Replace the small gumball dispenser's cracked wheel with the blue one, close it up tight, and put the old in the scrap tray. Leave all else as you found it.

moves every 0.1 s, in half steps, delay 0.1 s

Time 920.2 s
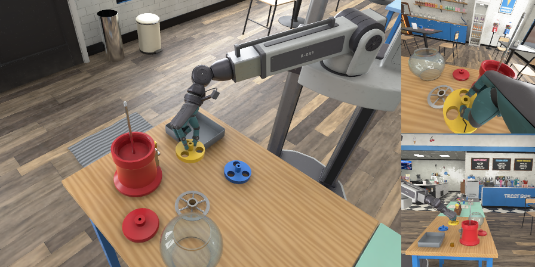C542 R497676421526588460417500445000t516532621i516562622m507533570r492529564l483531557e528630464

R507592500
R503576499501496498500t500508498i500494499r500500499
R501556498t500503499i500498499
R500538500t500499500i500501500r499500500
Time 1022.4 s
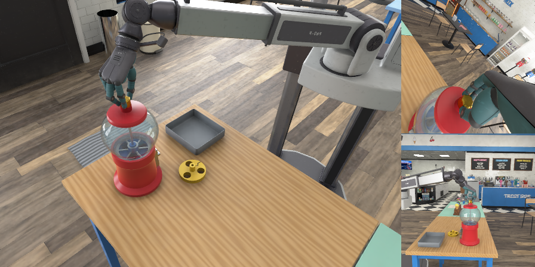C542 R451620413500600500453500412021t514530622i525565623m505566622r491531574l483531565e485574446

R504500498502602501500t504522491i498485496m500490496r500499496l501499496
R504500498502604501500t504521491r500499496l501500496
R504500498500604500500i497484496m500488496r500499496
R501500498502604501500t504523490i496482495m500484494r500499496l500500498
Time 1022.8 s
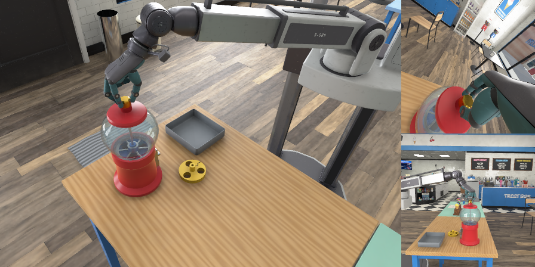C542 R451620413501600499404501473020t515531621i525565623m506568623r492529569l484531559e500574431

R500500500503606499500t505531485i495478493m499478491r500500496l500500498
R499500502503604499500t506531484m499478490r500500496
R499500504503584499500t507530485
R499500504503556499500t508526488i498483495m499481492
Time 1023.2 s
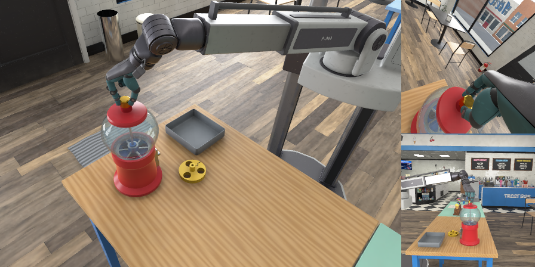C542 R451620412500600499408501539019t512532621i523563623m506569623r492529566l483531557e500574416

R500500507503532499500t505512496i499494498m498492497r500500499
R503500507t503501500i500503500m499500500r500500501
Rt503500500m499501500
Ri499501500
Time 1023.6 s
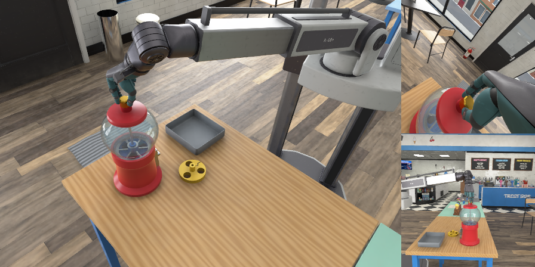C542 R450620412500600500422500562023t511529621i524565623m507570623r492529566l483531556e496574410

Rt501501500i499500500m499501500
Rt500500499i499500500m500503500
Rt501495500i499505500m500506500r500500502l500500502
Rt502493500i500506500r500500503l499500508
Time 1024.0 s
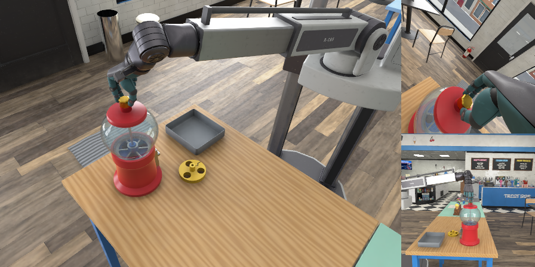C542 R450620413500600500422500563027t512528621i524568623m506571623r492529566l483531557e496574410

Rt503494501i500506500m500502500l499500506
Rt502498501i501502500m500499500r499502506l500500506
Rm500498500r499502506l500501507
Rr500502506
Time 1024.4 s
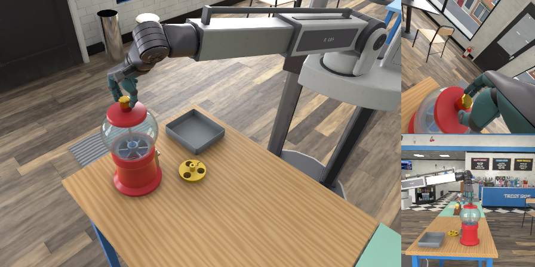C542 R451620413500600500422500563038t514522622i523574623m506575623r492529571l482530563e496574410

Rr500501503l500502505
Rr500501502l500501502
Rl500501502
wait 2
R501500498
hold
R499500497
R499500497
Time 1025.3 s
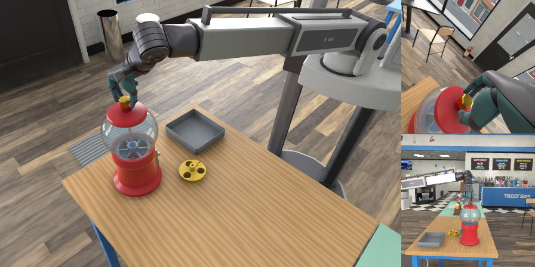C542 R451620413500600500422500563037t514522622i524574623m506573623r491532578l482532570e496574410

hold
R501500498500494500500i500499500m500499500
R500498500500480500500
R500498500500458500500
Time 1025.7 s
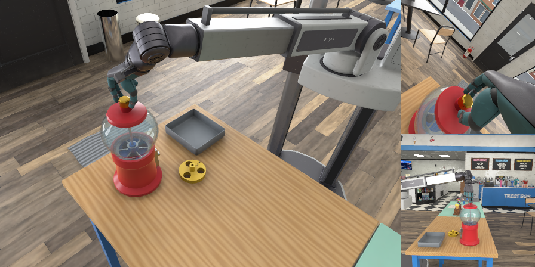C542 R451620413500600500420500560036t514522622i524573623m506573623r491532578l482532570e497574411

R498500499498428499500
R500500500500418500500t501503500i500495500m500498500
R499498502499434502500t500505500i500493500m500495500
R497498501499460502500t500505500i500493500
